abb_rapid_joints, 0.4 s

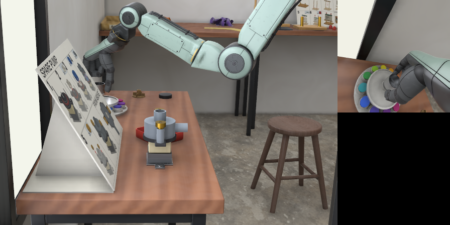R joints 11 23 93 -8 -80 11, 703 -136 86, -1 -1 -100, 91 -41 0, 30, tips 20 22 148, 20 90 150, 8 53 87, -13 49 77. Torso joints 647. Base. Camera 331 1424 466, 9 -96 -28, -100 -10 2
MoveAbsJ [11.5,22.6,93.3,-7.9,-80.0,11.2], vmax, fine, tool0;
g_MoveTo 30.0;
Set_thumb [19.5,22.0,148.5];
Set_index [20.0,89.8,149.8];
Set_middle [8.0,52.5,86.7];
Set_ring [-13.3,49.1,77.3];
Set_torso [647.0];
Set_base [0.0,0.0,0.0];

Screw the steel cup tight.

MoveAbsJ [18.9,25.3,88.9,16.4,-80.9,-25.5], vmax, fine, tool0;
g_MoveTo 30.4;
Set_thumb [19.3,21.9,148.5];
Set_index [19.1,89.8,149.8];
Set_middle [8.0,52.7,89.0];
Set_ring [-13.3,48.9,79.2];
Set_base [0.2,0.0,0.0];
